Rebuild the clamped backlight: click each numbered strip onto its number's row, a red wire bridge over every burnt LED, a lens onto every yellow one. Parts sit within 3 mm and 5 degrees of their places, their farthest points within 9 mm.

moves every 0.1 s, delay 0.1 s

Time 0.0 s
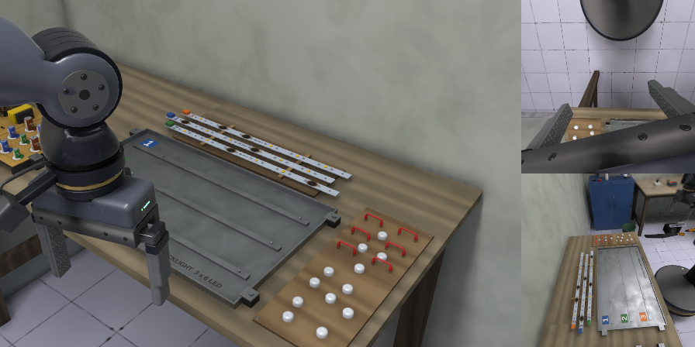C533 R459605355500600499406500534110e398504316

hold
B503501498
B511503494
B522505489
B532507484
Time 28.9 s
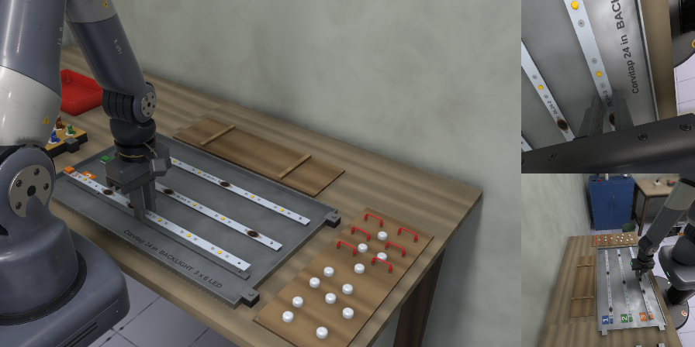C533 R447656453500600500439500421016e437516432

hold
hold
R501502499
R501504499
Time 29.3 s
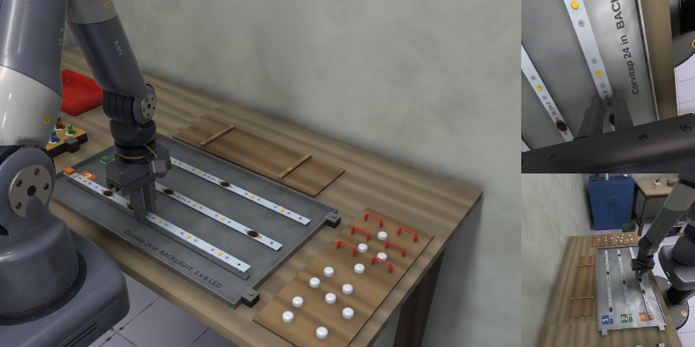C533 R447657453500600500439500421016e437516433

R500504500
R500504500
R500505499
R501504499
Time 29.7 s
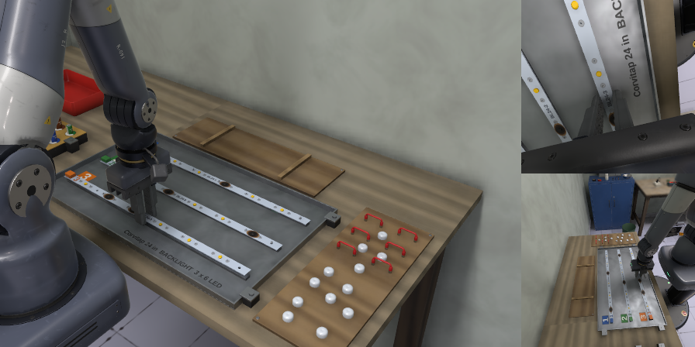C533 R447659453500600500439500421016e438518435

R500503499
R500502500
hold
hold
R500500499
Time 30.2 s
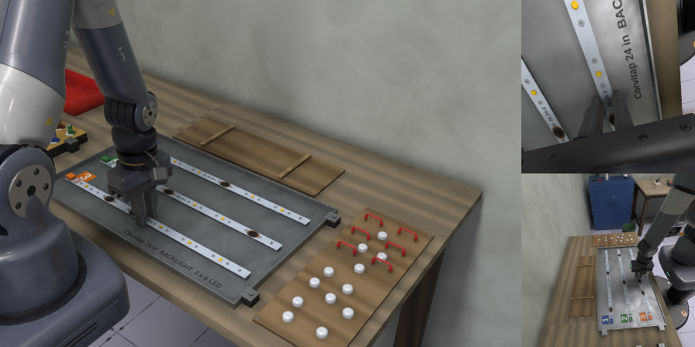C533 R447660453500600500439500421016e439519437

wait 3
R500500500500500500510
R500500500500500500507
hold
hold
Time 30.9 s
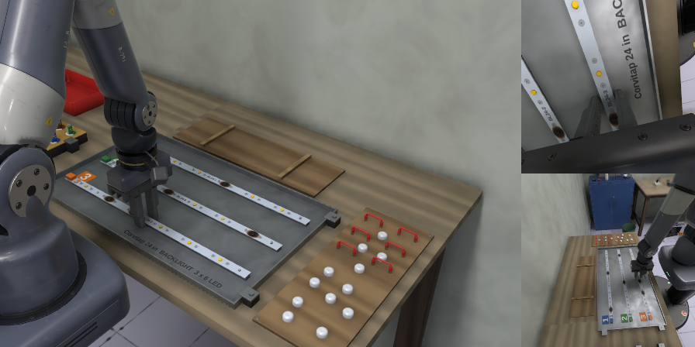C533 R447661453500600500439500421025e439519437

R500498499
R500494499
R500492499501500500500
R500494499
